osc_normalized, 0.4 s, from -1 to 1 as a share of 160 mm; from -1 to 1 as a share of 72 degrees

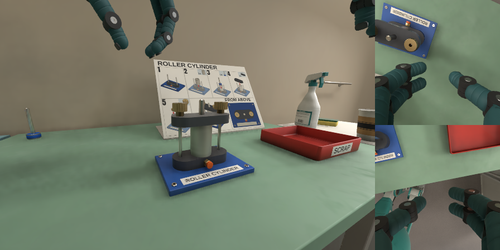R 400 -239 237, 1 1 -100, 26 -96 -1, 29, tips 0 -24 146, 12 22 146, -12 22 146. L 407 77 214, 0 1 -100, -65 76 1, 29, tips 0 24 145, 12 -22 147, -12 -22 147. Base. Head 1 13. Camera 193 2 141, 97 2 -22, 2 -100 0

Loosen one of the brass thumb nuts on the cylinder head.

[0.000, 0.000, 0.000, 0.000, 0.000, 0.000, 0.54, 0.000, 0.000, 0.000, 0.000, 0.000, 0.000, 0.000, 0.000, 0.000, 0.045, -0.278, -0.289, -0.003, 0.001, -0.165, 0.53, 0.000, 0.000, 0.000, 0.000, 0.000, 0.000, 0.000, 0.000, 0.000, 0.002, -0.002, 0.000, 0.000, 0.000]
